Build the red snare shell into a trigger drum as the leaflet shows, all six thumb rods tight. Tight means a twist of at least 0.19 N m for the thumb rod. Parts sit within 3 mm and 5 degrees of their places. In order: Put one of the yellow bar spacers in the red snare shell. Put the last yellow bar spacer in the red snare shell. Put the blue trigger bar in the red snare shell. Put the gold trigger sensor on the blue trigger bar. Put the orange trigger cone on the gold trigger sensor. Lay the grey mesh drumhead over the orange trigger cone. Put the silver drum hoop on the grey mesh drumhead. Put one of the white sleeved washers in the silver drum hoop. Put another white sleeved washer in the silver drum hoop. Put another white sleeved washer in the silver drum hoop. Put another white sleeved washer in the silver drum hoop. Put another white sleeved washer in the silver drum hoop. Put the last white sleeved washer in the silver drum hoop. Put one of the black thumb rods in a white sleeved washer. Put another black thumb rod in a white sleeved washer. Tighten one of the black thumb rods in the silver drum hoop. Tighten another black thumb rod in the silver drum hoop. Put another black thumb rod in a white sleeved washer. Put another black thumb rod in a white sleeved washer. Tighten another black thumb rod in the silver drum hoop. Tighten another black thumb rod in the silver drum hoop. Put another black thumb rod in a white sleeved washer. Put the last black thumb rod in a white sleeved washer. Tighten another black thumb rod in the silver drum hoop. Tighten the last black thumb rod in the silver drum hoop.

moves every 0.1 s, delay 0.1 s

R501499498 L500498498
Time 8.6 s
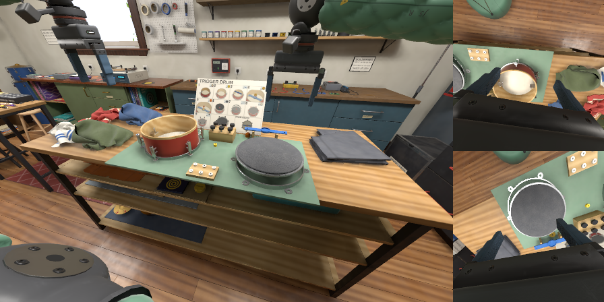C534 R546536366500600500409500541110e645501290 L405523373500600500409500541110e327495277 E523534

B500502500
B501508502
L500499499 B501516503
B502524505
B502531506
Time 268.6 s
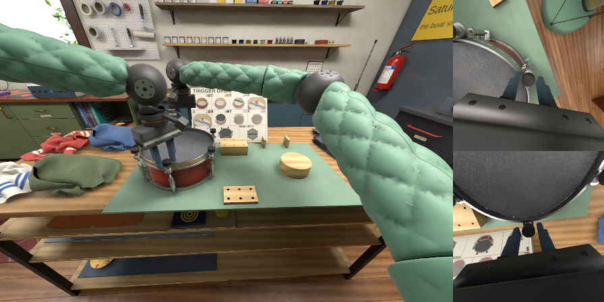C533 R453571417500600500403500478034e566524359 L455572343500600500448500415035e345482292 E501532

R501498499500445500466 L501498499500446500466
R501498499500465500500e493507502 L501498499500465500500
R500499499500486500500 L501498499500486500500e502501505
R500498499500496500500 L501499499500496501500
hold
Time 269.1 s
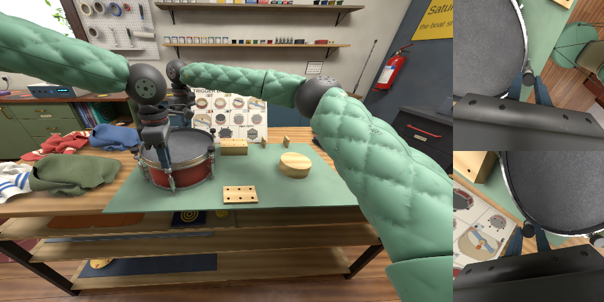C533 R453571417500600500442500418024e566527360 L455571343500600500518500402025e349474288 E501532

hold
hold
hold
R500498499500524500500 L501499499500524500500
R500499499500547500500 L501499499500547500500
R500499499500558500500 L501499499500557500500e485530517
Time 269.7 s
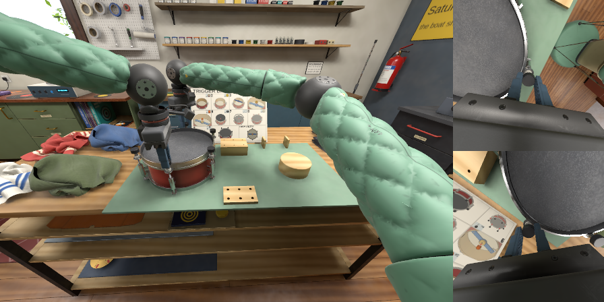C533 R453572417500600500434500425024e566527360 L455572343499600500507500400025e348476290 E501532

R501498499501557500500 L501499499500557499500
R501499499501558500500e494493498 L501499499500558499500e489526515
R501499499501559500500 L501499499500558500500
R502498499500558500500 L501499499500558500500e492523513
R502498499500559500500 L501499499500559500500
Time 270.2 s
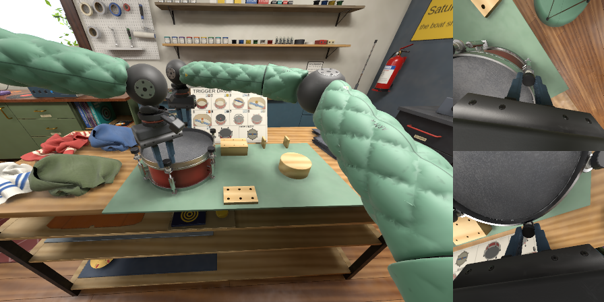C533 R453572417500600500402500518024e566522359 L455572343500600500418500442025e342489296 E501532

R502498499500558500500e492492498 L501499499500558500500e493522512
R502499499500558499500 L501499499500558500500
R502498499500558499500 L501499499500558500500e494520511
R503498498500559499500 L501499499500558499500
R503498498500559500500 L501499499500558499500e495520509
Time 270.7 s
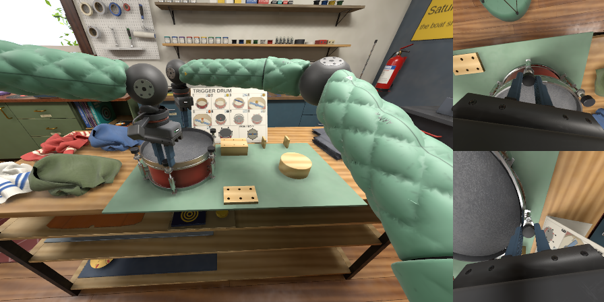C533 R453571417500600500466500594024e565515357 L455571343500600500409500542025e339498300 E501532

R503498498500557499500 L501499499500557500500
R503498498500557499500e489489496 L501499499501558500500e496518508
R503498497500558499500 L501499499500558500500
R503498497500558499500 L500499499500558500500e496518508
R503498497499557499500 L501499499500557500500
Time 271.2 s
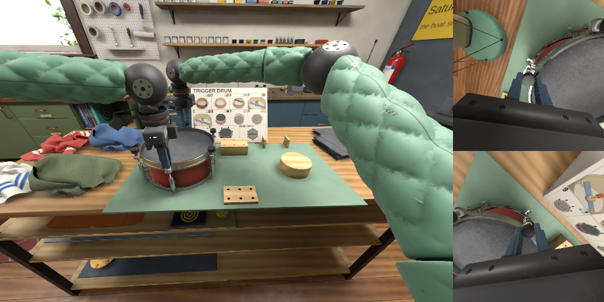C533 R453571417500600501565500576024e564507354 L455571343500600500492500600025e337507304 E501532

R502498497499558500500e486488495 L501499499500558500500e497517507
R502498497499558500500 L501499499500558500500e497516507
R502498497500557499500 L501499499500557500500e496515506
R502498497500558499500 L501499499500558499500
R502498497499558500500 L501499499500558499500e497517506
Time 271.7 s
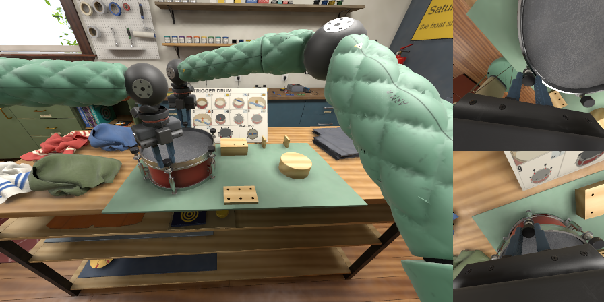C533 R454571417500600500599500483024e560498349 L455571343500600500581500559025e336513307 E501532

R501498497499558500500 L501499499500558499500
R501498497500557499500 L501499499501557500500e498515506
R501498497500557499500 L501499499501557499500
R501498497499557500500 L501499499500557499500e499514505
R501498497499553500510 L501499499500554500510
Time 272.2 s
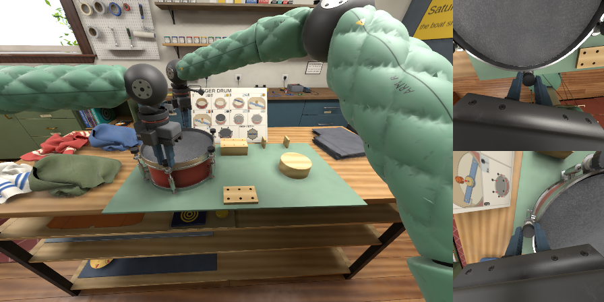C533 R454572417500600500535500406024e555488344 L455572343500600500591500459025e335520310 E501532

R501498498500534500500 L501499499500535500500
R501498498500508500500 L501499499500508500500
R502499499500479500500 L501499499500478500500e499498498
R502499499499456500500 L502499499500455500500
R501499499499445500500e505526517 L502498499500445500500e501491495
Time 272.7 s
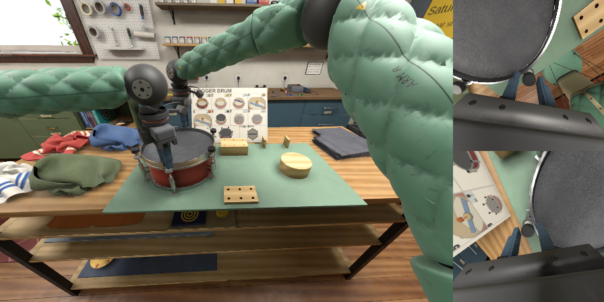C533 R454571417500600500499500400034e553485342 L455572343500600500570500429035e335522311 E501532

R501498499500443500500 L502498499500443500500
R500498498501443500500 L501498499500443500500e500490495
R501499498500442500500 L501499498500442500500
R501498499500442500500 L500498499500442501500e501491496
R501499499500443500500 L501498499500443500500
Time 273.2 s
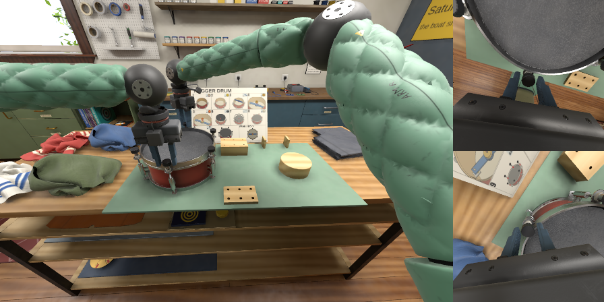C533 R454571417500600500584500446034e559495348 L455572343500600500598500522035e335516308 E501532

R501499499500442500500 L501498499500442500500e502490496
R501498499500443501500 L501499499500443500500
R501498499500443501500e500523510 L501498499500443501500e503488497
R502499498500443500500 L501498499500443500500
R501499498500443500500 L501498499500443500500e503488496
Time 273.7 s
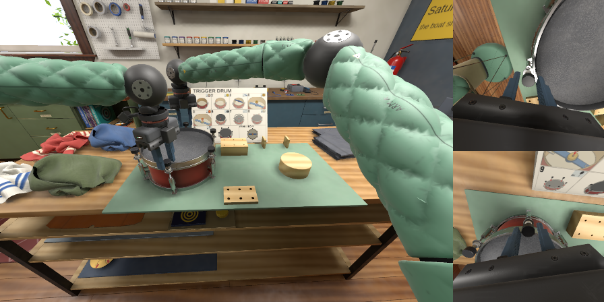C533 R454571417500600500589500545034e563504352 L455572343500600500531500595035e336510305 E501532

R500498499500443500500 L501499499500443500500
R501499499500442500500 L502498499500442500500e505487497
R502499499500443500500 L501499499500443500500
R501499499500443500500 L501498499500443500500e505487496
R501498499500443500500 L501498498499443500500
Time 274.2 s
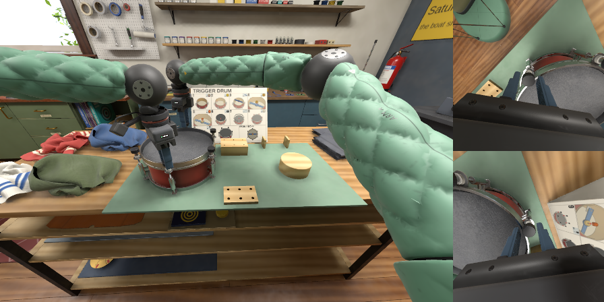C533 R454572417500600500507500600034e565513356 L455572343500600501434500575035e337502302 E501532

R501498499500444500500e495517506 L501498498500443500500e506485495
R501498499500443501500 L501499499500442500500
R501498498500442500500 L501498499500442500500e508483495
R501499499500442500500 L501498499500443500500
R500498499500443500500 L501498499500444500500e509483495
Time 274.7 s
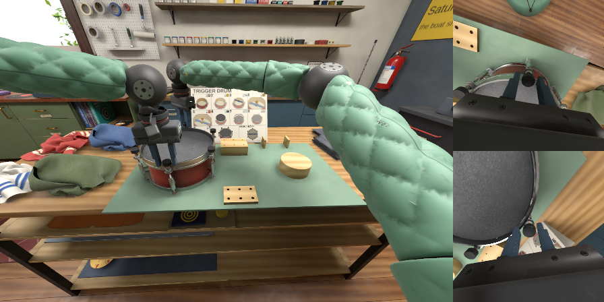C533 R454572417500600500418500557034e567520358 L455572343500600500402500481035e340493298 E501532

R501499499499442500500 L501499499500442500500
R501499499500443500500e493513503 L501498499500443500500e511481494
R501499499500443500500 L501498499500442500500
R501498498500442500500 L501498499500442500500e514478493
R501498498500446500466 L501498499500447500466
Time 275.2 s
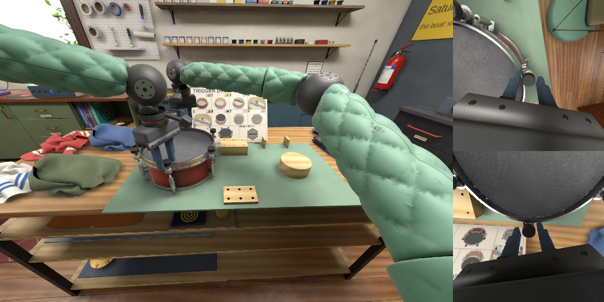C533 R454572417500600500409500459034e567525359 L455572343500600500466500406035e345482292 E501532

R501499499500465500500 L501498499500465500500
R501499499500484500500 L501499499500484500500e500504506
hold
L501499499
hold
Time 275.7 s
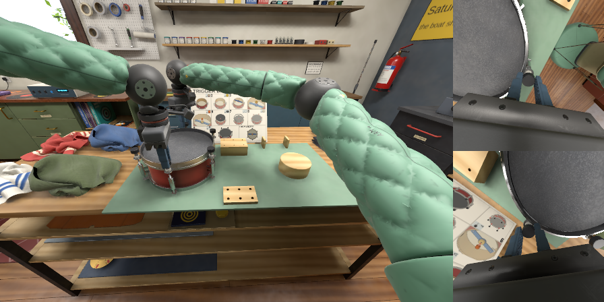C533 R454572417500600500443500418024e566528360 L455572343500600500519500402025e347478290 E501532

hold
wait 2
R500499499500522500500 L501499499500521500500
R500499499500545500500 L501499499500541500500
R500499499500556500500 L501499499500551500500e490525515
R501499499501555500500e495493498 L501499499500550500500
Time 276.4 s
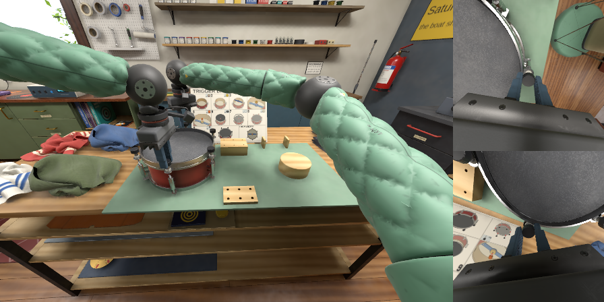C533 R453572417500600499415500447024e566527360 L455572343500600500481500402025e345482293 E501532

R501499499501556500500 L501499499500551500500
R501499499500556500500 L501499499500551500500e492522514
R502499499500555500500 L501499499500550500500
R502499499500555500500 L501499499500551500500e494520512
R502499499500555499500 L501499499500550500500
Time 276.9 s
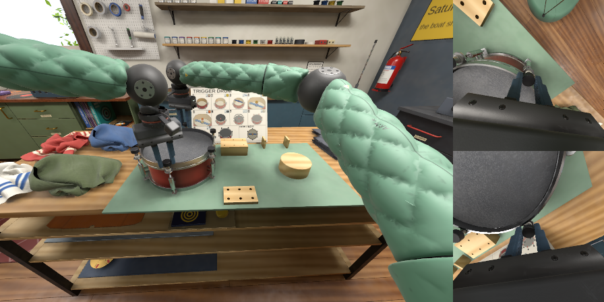C533 R453572417500600500410500543024e566522359 L455572343500600500411500455025e341492297 E501532

R502499499500556499500e492491497 L501499499500551500500e494519509
R503499499500555499500 L501499499500551500500
R503499499500555499500 L501499499500551500500e495518509
R503499498500556499500 L501499499500551500500
R503499498500556499500 L501499499500551499500e495517507
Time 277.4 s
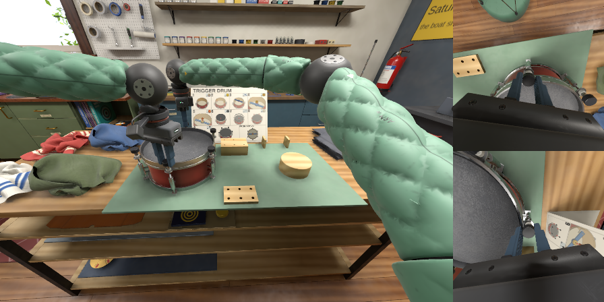C533 R453571417499600500486500599024e566515356 L455571343500600500410500543025e338500301 E501532

R503499498500556499500 L501499499500551499500
R503499497500555499500 L501499499500550500500e496516508
R503499497500555499500 L501499499500550500500
R503499497499555499500e489489496 L501499499500550500500e497516507
R503499497499555500500 L501499499500551500500
